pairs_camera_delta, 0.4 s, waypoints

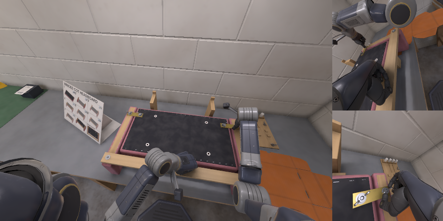R 416 97 728, 0 67 74, 76 -47 44, 10, tips 22 30 106, 17 67 108, 6 43 74, -10 40 66, -22 39 60. L 94 279 568, 4 66 75, -94 29 -21, 0, tips 18 -40 103, 20 -53 104, 6 -44 72, -10 -41 65, -21 -40 58. Base. Camera 768, 0 -67 -74

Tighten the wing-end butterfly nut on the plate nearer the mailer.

R: position x=-3 y=-19 z=-16 rotation rx=+0.7 ry=-8.1 rz=-8.9 grip=+8 thumb thumb_x=+5 thumb_y=-7 thumb_z=-2 index index_x=-2 index_y=+5 index_z=+0 middle middle_x=+0 middle_y=+0 middle_z=+0 ring ring_x=+0 ring_y=+0 ring_z=+0 little little_x=+0 little_y=+0 little_z=+0 | L: position x=-1 y=+4 z=+6 rotation rx=-0.2 ry=-0.5 rz=+0.3 thumb thumb_x=+0 thumb_y=+3 thumb_z=+3 index index_x=-1 index_y=-4 index_z=+4 middle middle_x=+0 middle_y=+0 middle_z=+0 ring ring_x=+0 ring_y=+0 ring_z=-1 little little_x=+1 little_y=+0 little_z=-1
